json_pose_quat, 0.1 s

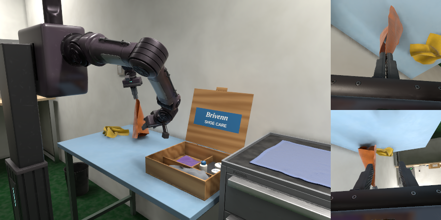R 385 -205 199, 21 82 -53, -97 25 1, 49. L 558 105 294, 22 -2 -98, -53 84 -14, 2. Base. Camera -363 -1035 523, 71 68 -21, 69 -72 0
{"right": {"position": [0.385, -0.205, 0.199], "rotation": [0.383, -0.534, 0.692, 0.299], "gripper": 0.049}, "left": {"position": [0.558, 0.105, 0.294], "rotation": [0.101, -0.284, 0.953, -0.042], "gripper": 0.002}, "base": [0.000, 0.000, 0.000]}

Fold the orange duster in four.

{"right": {"position": [0.385, -0.204, 0.199], "rotation": [0.383, -0.534, 0.692, 0.298]}, "left": {"position": [0.536, 0.095, 0.323], "rotation": [0.089, -0.306, 0.947, -0.049], "gripper": 0.000}}
